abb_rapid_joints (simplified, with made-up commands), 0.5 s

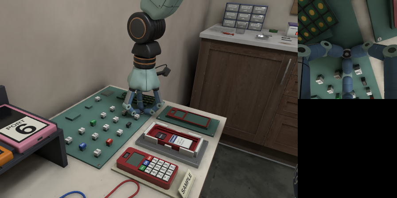R joints 10 39 102 3 31 -137, 478 -89 1, 0 0 -100, -57 82 0, 15, tips 0 -16 132, 13 7 132, -13 8 132. Torso joints 280. Base. Camera 252 431 345, 33 -82 -46, -92 -40 6
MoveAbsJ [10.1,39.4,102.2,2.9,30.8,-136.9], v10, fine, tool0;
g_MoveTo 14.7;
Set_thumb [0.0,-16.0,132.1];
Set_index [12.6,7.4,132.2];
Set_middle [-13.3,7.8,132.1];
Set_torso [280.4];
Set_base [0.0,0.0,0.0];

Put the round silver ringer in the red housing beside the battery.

MoveAbsJ [7.0,30.9,113.8,2.9,24.6,-131.0], v150, fine, tool0;
g_MoveTo 0.0;
Set_thumb [0.0,-12.2,130.2];
Set_index [9.3,5.0,129.9];
Set_middle [-8.6,5.2,129.2];
Set_base [-0.2,-0.1,0.0];
